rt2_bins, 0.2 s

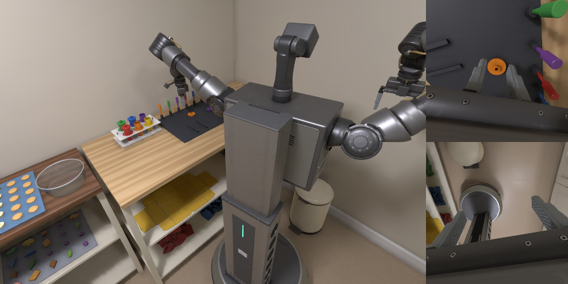R 427 -310 271, 0 0 -100, 0 -100 0, 110. L 241 722 109, -1 0 -100, 63 78 0, 34. Base. Camera -635 -289 754, 60 54 -59, 63 -77 -7

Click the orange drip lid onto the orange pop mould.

0 128 128 128 128 128 128 0 148 119 104 128 128 128 177 128 128 128
